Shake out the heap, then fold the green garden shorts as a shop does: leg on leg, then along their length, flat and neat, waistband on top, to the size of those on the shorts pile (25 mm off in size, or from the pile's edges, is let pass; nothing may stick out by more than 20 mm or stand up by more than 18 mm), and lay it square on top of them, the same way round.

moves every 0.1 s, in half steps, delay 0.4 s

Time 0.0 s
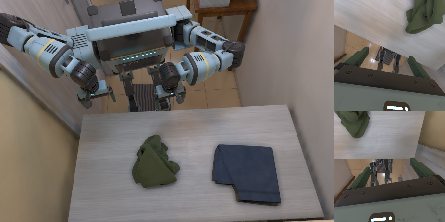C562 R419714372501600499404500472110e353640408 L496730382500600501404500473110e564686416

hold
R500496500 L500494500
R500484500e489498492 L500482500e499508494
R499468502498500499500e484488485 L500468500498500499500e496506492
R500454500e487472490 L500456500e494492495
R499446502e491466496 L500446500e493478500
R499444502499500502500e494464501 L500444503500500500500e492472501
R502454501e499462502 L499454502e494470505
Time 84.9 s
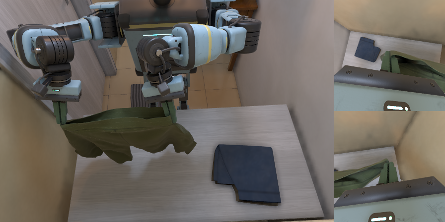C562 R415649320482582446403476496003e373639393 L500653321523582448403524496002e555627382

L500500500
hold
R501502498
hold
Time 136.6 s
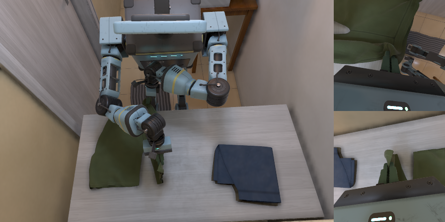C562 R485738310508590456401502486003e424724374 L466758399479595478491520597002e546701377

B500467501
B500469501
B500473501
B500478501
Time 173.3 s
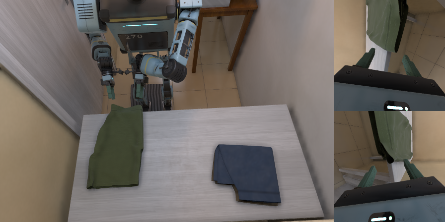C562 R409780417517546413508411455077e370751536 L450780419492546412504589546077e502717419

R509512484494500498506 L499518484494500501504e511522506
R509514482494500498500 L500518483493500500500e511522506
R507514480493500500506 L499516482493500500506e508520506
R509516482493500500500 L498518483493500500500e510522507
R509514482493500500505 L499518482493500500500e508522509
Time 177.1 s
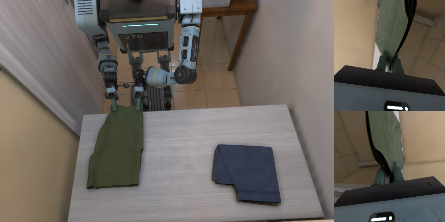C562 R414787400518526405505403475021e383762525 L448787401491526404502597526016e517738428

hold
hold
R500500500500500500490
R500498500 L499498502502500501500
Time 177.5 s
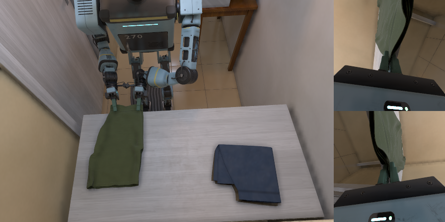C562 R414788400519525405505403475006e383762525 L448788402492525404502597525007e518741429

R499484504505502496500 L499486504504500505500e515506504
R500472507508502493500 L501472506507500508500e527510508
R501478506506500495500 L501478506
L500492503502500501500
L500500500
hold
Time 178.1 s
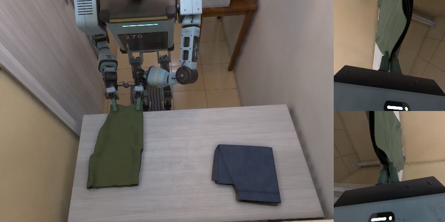C562 R414786400518527405503404474005e382762526 L448786402491526404501596526007e519741430

hold
hold
B493500500
B480500500
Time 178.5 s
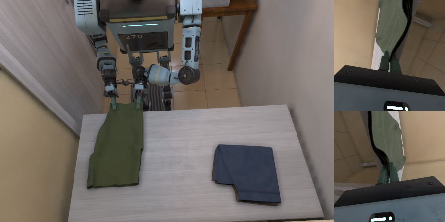C562 R414784401519529406501404471005e380761526 L448784403491529405499596529007e522742430

R500498507 B465500500
B453500500
B445500500
B441500500
B441500500
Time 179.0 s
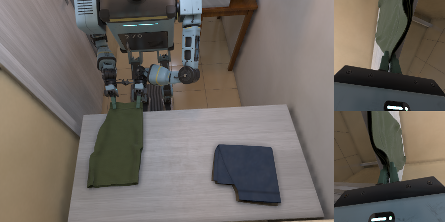C562 R414784403519529406501404470005e380761529 L448784405491529405499596529007e522742434

B446500500
B454500500
B464500500
B478500500
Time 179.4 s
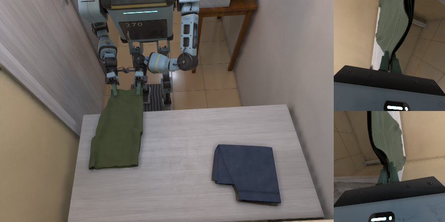C562 R413784427519529406501404471005e379761552 L447784429491529405499596529007e520742457

hold
hold
hold
hold
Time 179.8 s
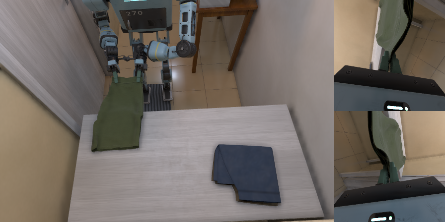C562 R412783449519529406501404471005e378761573 L446783450491528405499596528007e519742477

hold
hold
hold
hold
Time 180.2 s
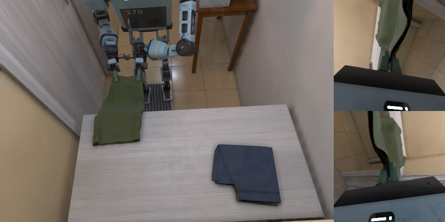C562 R412784450519529406501404471005e377761575 L446784451491529405499596529007e519742479

R500498503 L499498502
R500486510504500501500 L500486507504500501500
R500474517510500500500 L499474514510500500500
R499468522513500500500 L500470517513500500500
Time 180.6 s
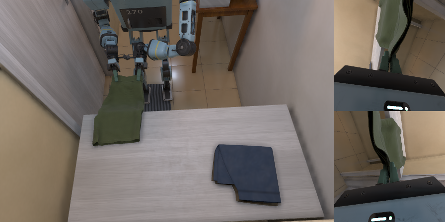C562 R412784450519529406501404471005e377761575 L446784452491528405499596529007e519742479

R500468520513500500500 L499468512512500501500
R501462498512500501500 L500464493512500501500
R502456474512500501500 L502458471514498501500
R502454461514500501500 L502454461514498501500e517464475
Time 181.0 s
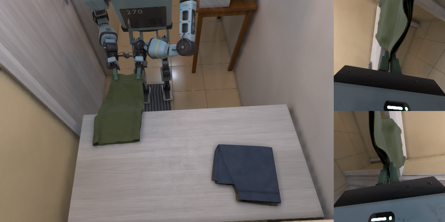C562 R412781452519532407502405468005e375760576 L446781453490532406499595532007e520741479

R503454460514500501500 L502454461513500500500
R502454461514500501500 L502454461512500501500
R501456463514500501500 L503454462513500502500
R502454464514500501500e513520407 L503454462514500501500
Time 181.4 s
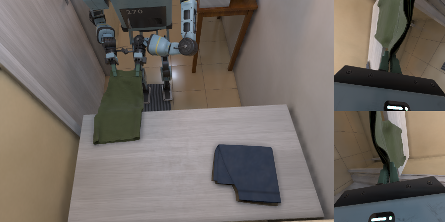C562 R412772452518540410502409459005e370761571 L446773452491541409498591542007e523738476

R502454464514500501500 L502454464513500500500
R503454470514500501500 L502452471512500501500
R500452477514500501500 L500450480513500502500
R500450483513500500500 L500448483514500501500e502466484
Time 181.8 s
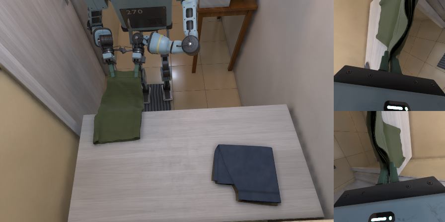C562 R412762443518550415503414450005e368766552 L446763444490550414497586551007e526730471

R500450483513500500500 L500450483513500500500
R500452483514500501500 L500450483512500501500
R500452483514500501500 L500450483512500501500
R500450483514500501500e528476411 L502450481513500500500
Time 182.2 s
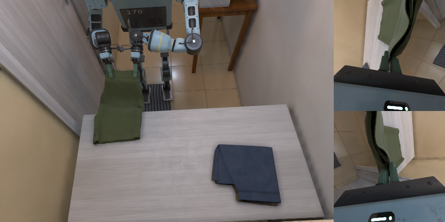C562 R413752437518559421503419441005e371768531 L446752437490559420497581559007e528724468

R500450483514500501500 L500450483513500500500
R503450482513500500500e514462415 L502448484512500501500
R502452484512500501500e464444418 L501452486512500501500
R499470492509500502500e451454445 L500470490507500500500
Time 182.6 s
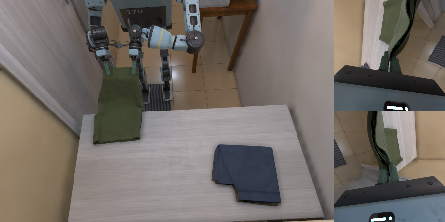C562 R413741433518566427503425433005e375765512 L447741433490566426497574567007e528718466

Re474480481
hold
hold
hold
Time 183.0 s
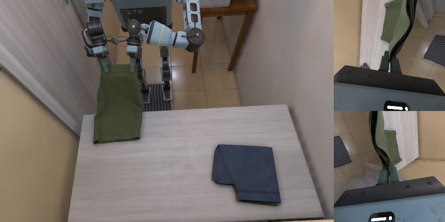C562 R413730429517573434504432427005e375757493 L447731430489573432496568574007e527711463

hold
hold
L501502498
hold
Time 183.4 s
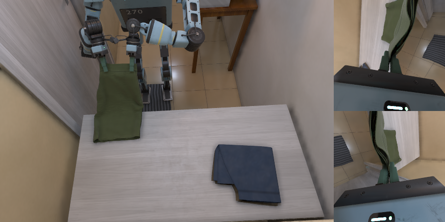C562 R413729429517574435504433426005e372754491 L447729429489574433497567574007e527711463

hold
hold
hold
hold
hold
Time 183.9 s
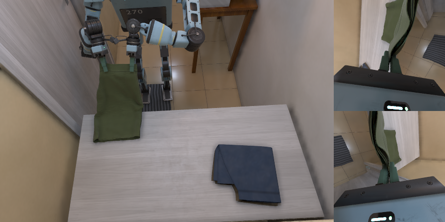C562 R413729429517574435504433426005e372754491 L447730429489573433496567574007e527711463

R499484504496500499500 L500486500497500500500
R500468507493500500500e484482485 L499474502493500500500
R501466506492500501500e474476481 L500470503490500500500
R500472500493500500500e476480485 L500472503490500500500
R500472497491500498500e481484488 L499472502491500498500
R501474498491500498500e483484490 L499472502493500500500
R500484500 L500484503496500499500
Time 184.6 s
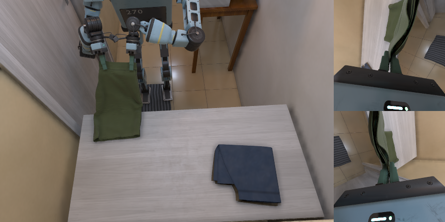C562 R413725430517571432504430428005e371752489 L447726429489571430497570572007e527709463

R500494500497500500500
R500498500
hold
hold
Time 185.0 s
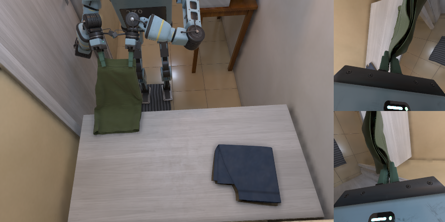C562 R413719429517567428503426433005e366748486 L447721430489567426497574567007e526706462

hold
hold
hold
hold
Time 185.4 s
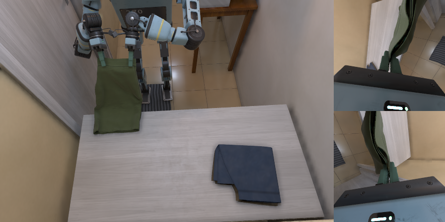C562 R413719429517566427503426433005e366748486 L447720430490567426497574567007e526706462

hold
B502500500
B510500500
B524500500
B538500500
B550500501
B557500501
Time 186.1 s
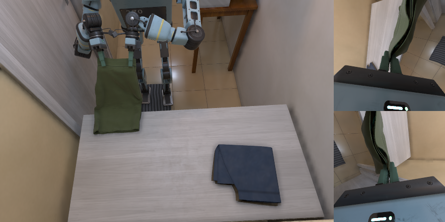C562 R413719429517566427503426433005e366748486 L447720430490567426497574567007e526706462

B559500501
B558500500
B552500500
L500500500 B543500501
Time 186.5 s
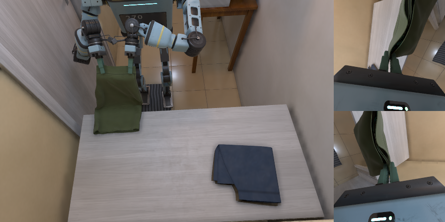C562 R414719415517566427503426433005e366748471 L448720415490567426497574567007e527706447

B531500501
B516500500
hold
hold
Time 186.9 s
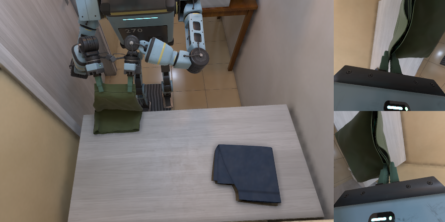C562 R415719389517566427503426433005e368748446 L449721389490567426497574567007e528706422

hold
hold
hold
hold
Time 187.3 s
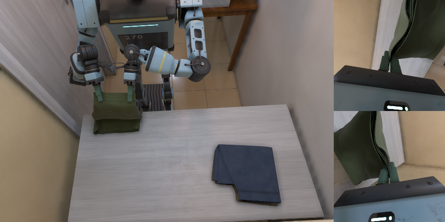C562 R416719380518566427504426433005e368748437 L450721380490567426497574567007e529706413

hold
hold
hold
hold
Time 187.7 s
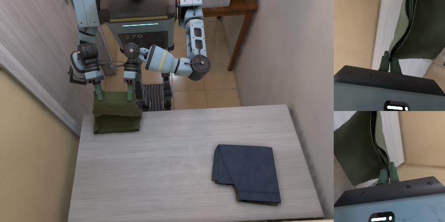C562 R416719381518566427504426433005e368748437 L450721381490567426497574567007e529706414

hold
R500522493507500500500e485498506 L500520493506500499500
R500544483513500500500e469494511 L501542486512500501500
R499554479514500501500e463492512 L500552483514500501500
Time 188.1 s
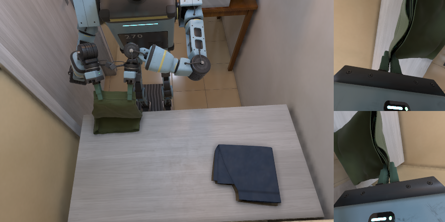C562 R416719381518566427504426433005e368748437 L450720381490567426497574567007e529706414

R500554480514500501500e468490509 L499550482514500501500
R500552480516500499500 L499548482514500501500
R499550482516500499500 L500550483514500501500
R499550482514500501500 L502548484514500501500
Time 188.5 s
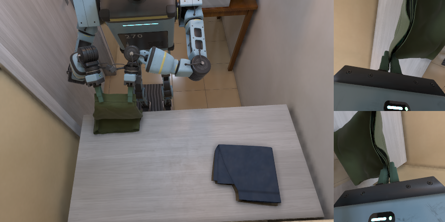C562 R416724379517570430504429430005e365747438 L450725379490570429497571570007e529708414

R502550481514500501500 L500548483514500501500
R502550481517500500500 L500548483516500502500
R501550478517500500500 L500548480516500502500
R501548478517500500500 L501548478517500500500
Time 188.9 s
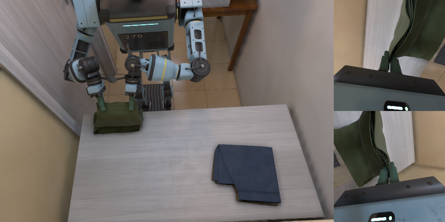C562 R416735374517577438504437422005e361747440 L449736375489577437496563578007e530713415

R500548480519500502500 L501548478517500500500
R500548480519500502500 L500548480517500500500
R501548478516500502500 L500548480516502502500
R503548480516500502500 L502548481516502502500
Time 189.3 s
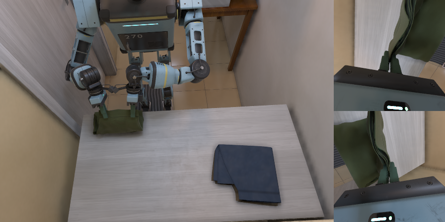C562 R416746370517584448504447415005e363748441 L450747371489584447496553585007e529717417

R502546481517500500500 L503548480517500500500
R500544483517500500500 L500546483517500500500
R500544487514500501500 L500544487514500501500
R500544490514500501500 L500544490514500501500
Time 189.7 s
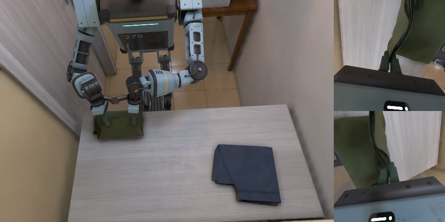C562 R416757365516590460504459409005e366748438 L450757367488590458496542591007e527720418

R500544490517500500500 L503544490514500501500
R500542490517500500500 L500542490514500501500
R502540491514500501500 L502540491514500501500
R499526494 L499524494
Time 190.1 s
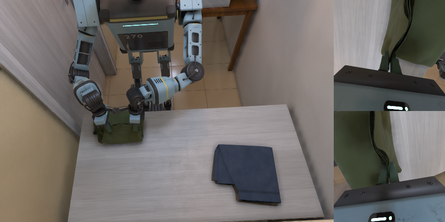C562 R416767361515594471505470405005e369747436 L450767363488595470496530595007e523722419

L501508498
L500498500500500500500
hold
L500500500
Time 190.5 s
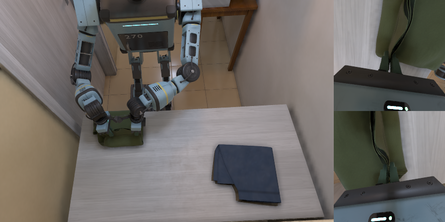C562 R416777359515597482505481402005e372746433 L450777361487597481496519598007e518723419

hold
hold
hold
R500500500503500500500 L499500502
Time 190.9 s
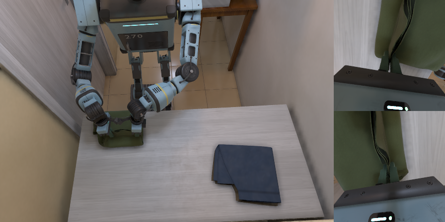C562 R416778359515597483505482402005e373746433 L450778361487597482496518598007e517724419

hold
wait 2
R500474503493500500500 L500474503494500501500
R501450506487500500500 L501448506487500500500e526484492
R500440507484500501500e490500507 L501438506484500498500e527478491
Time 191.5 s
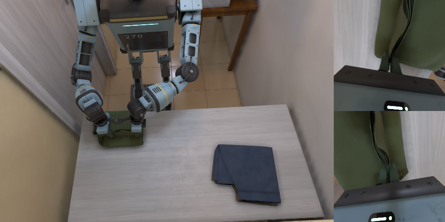C562 R416778359515597484505483402005e373746433 L450778361487597482495518598007e517724419

R500442507486500499500 L500442507484500498500
R500444507486500499500 L500444507486500499500
R498440506484500498500 L499438504484500501500
R500440507484500498500 L500440507483498500500
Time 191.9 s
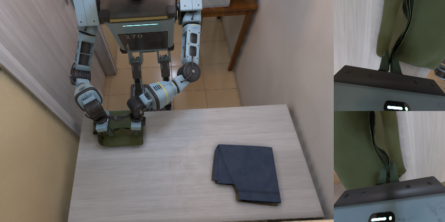C562 R416772360515596479505478403005e371746434 L450772361487596477495522597007e520722419

R498442509484500501500 L498442509484500498500
R498444516483500500500 L498444516483500500500
R499446524481500498500 L499446524481500498500
R500448530478500499500 L500448530481500498500
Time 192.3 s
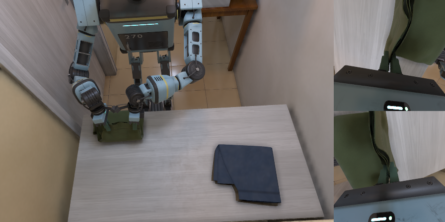C562 R416759361516593467505466406005e369746434 L450759363487593466496534594007e525719417

R500448530478500499500 L497446530480500500500
R498448529481500498500 L497448530480500500500
R497446530481500498500e478492506 L499446532480500500500e506476492
R499446532480500500500e468482503 L500446530481500498500
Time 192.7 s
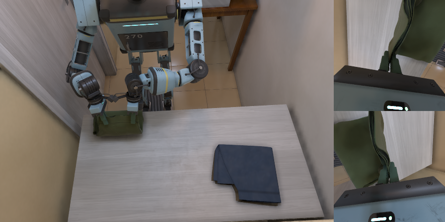C562 R416747365516588455504454411005e365745435 L450747366488588453496547588007e528715416

R500446530480500500500e469480501 L497446530481500498500
R498446529478500499500e464472501 L497446530480500500500
R498452529481500498500e466474499 L498452529481500498500
R500470517488500499500 L500470517488500499500
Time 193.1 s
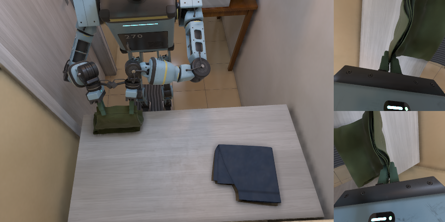C562 R416736371517580442504441419005e361744437 L449735373488579440496560580007e530712415

L500490507
R501498498 L501498498
hold
hold
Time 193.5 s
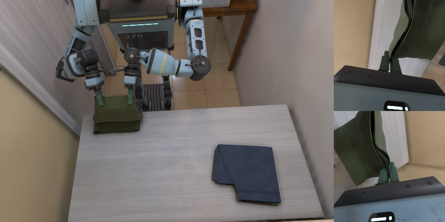C562 R415724378517570431503430429005e354738437 L449724380489570429497571571007e529707414

hold
R500500500497500500500
R500500503
hold
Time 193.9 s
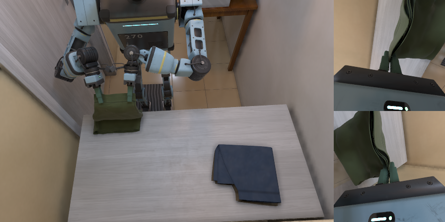C562 R415723378517569430503428430005e354738437 L449723380489569428497572570007e529706414

R500500500
hold
hold
hold
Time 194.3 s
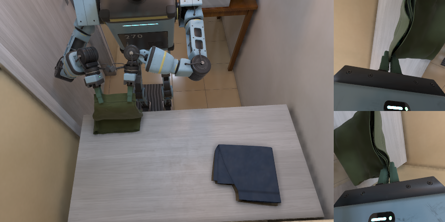C562 R415723379517569429503428431005e354738437 L449723380489569428497572570007e529706414

hold
hold
hold
hold
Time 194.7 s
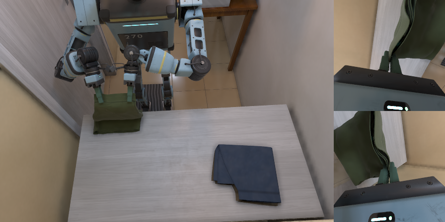C562 R415723379517569429503428431005e354738437 L449723380489569428497572570007e529706414

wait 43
B498500500
B488500500
B474500500
B459500500
L499494512497500500500 B449500500
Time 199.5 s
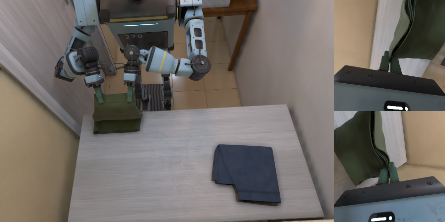C562 R415723379517569429503428431005e354738437 L449723380489569428497572570007e529706414

B445500500
B448500499
B457500499
B471500500
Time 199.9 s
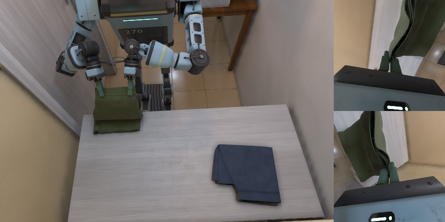C562 R415723391517569430503428431005e353738447 L449723393489569429497572570007e529706424

B487500500
hold
hold
hold
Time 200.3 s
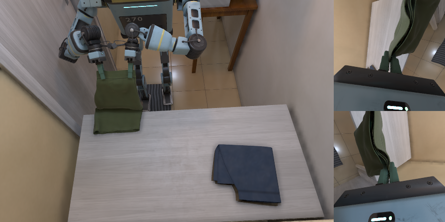C562 R413722414517568429503428431005e352738470 L447722415489568428497572569007e527706446

hold
hold
hold
hold
